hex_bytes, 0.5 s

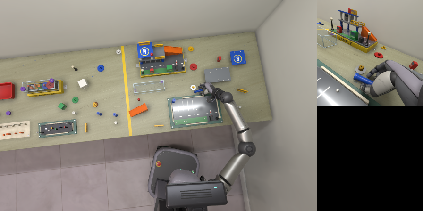R 254 1303 310, -53 84 -9, -18 0 98, 12, tips 13 22 104, 13 56 105, 5 36 62, -8 34 55. Base. Camera 1319, 0 99 16, 100 0 0

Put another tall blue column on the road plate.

8027FE81D800800800EC280183E7FE8027D0800800800800800800800800800800
